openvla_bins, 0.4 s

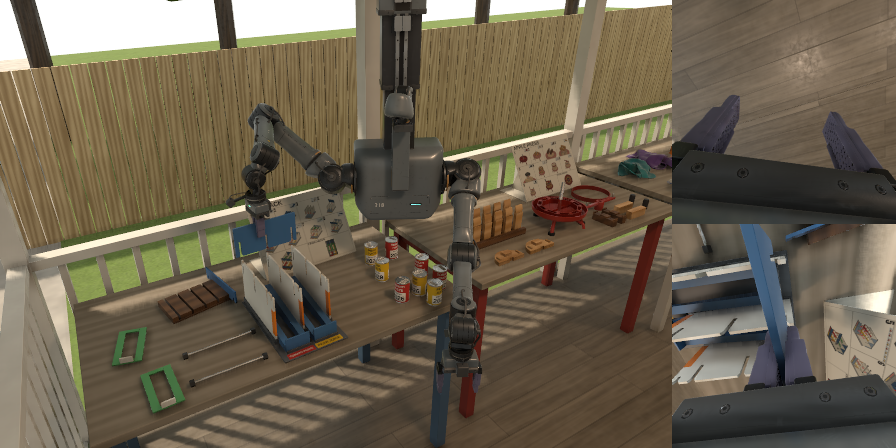R -267 29 1744, 3 89 45, -53 -36 77, 10. L 358 480 1469, 4 90 44, 100 -2 -4, 94. Base. Camera 1872, -4 -89 -44

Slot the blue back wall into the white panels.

131 137 132 128 134 130 1 128 128 128 128 128 128 255 128 128 128
